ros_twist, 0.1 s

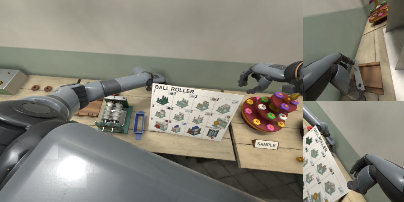R 521 -215 1147, 0 -1 -100, 78 62 0, 21, tips 17 28 123, 25 66 125, 6 65 125, -13 40 67. L 606 151 840, 5 -16 -99, -76 64 -14, 65, tips 17 9 123, 29 -101 125, 6 -44 75, -13 -40 67. Base. Head 22 60. Camera 112 24 1546, 46 18 -87, 37 -93 0

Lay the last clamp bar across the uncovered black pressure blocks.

right_twist: {linear: {x: 0.000, y: 0.000, z: 0.000}, angular: {x: 0.00, y: 0.00, z: 0.00}}
right_gripper: {position: 0.021}
right_thumb: {thumb_x: 0.000, thumb_y: 0.000, thumb_z: 0.000}
right_index: {index_x: 0.000, index_y: 0.000, index_z: 0.000}
right_middle: {middle_x: 0.000, middle_y: 0.000, middle_z: 0.000}
right_ring: {ring_x: 0.000, ring_y: 0.000, ring_z: 0.000}
left_twist: {linear: {x: 0.000, y: 0.007, z: -0.026}, angular: {x: 0.00, y: 0.00, z: 0.00}}
left_gripper: {position: 0.063}
left_thumb: {thumb_x: 0.000, thumb_y: 0.000, thumb_z: 0.000}
left_index: {index_x: -0.002, index_y: 0.021, index_z: -0.002}
left_middle: {middle_x: 0.000, middle_y: 0.000, middle_z: 0.000}
left_ring: {ring_x: 0.000, ring_y: 0.000, ring_z: 0.000}
cmd_vel: {linear: {x: 0.000, y: 0.000}, angular: {z: 0.00}}
head: {pan: 0.00, tilt: 0.00}
